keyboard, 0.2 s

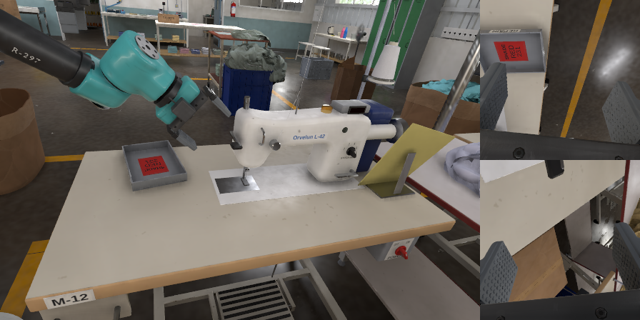R -52 231 543, 70 69 21, 66 -73 20, 94. L -467 88 854, 0 100 0, -25 0 97, 94. Camera 1281, 4 49 87, 100 -9 0

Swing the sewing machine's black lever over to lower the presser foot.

esc
